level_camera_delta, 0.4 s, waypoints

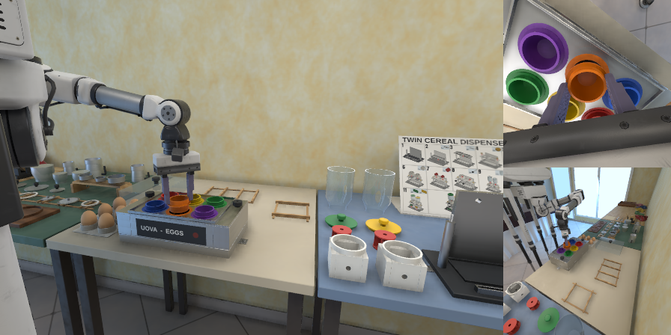R -194 242 655, 0 100 0, -86 0 -52, 51. Base. Camera 370, 0 23 97, 100 -1 0

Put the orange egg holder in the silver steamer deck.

R501522500500500500494 B500500500
